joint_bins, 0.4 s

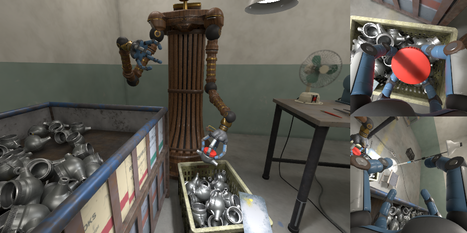R joints 67 29 -63 127 81 -78 37, 613 -105 1120, 36 87 -34, 91 -24 34, 106, tips 0 -63 179, 63 0 179, 0 63 179, -63 0 179. L joints -25 2 44 74 29 -70 41, 585 257 501, 28 -41 -87, -40 -87 29, 79, tips 0 53 178, 47 -1 177, -1 -46 177, -57 -3 178. Torso joints 358. Camera 1604 204 1070, -94 -17 -29, -18 98 0

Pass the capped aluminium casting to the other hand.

107 146 131 100 145 126 106 139 128 128 128 128 128 128 128 128 128 128 128 128 136 127 130 150 183 93 103 84 128 128 128 128 128 128 128 128 128 128 128 128 128
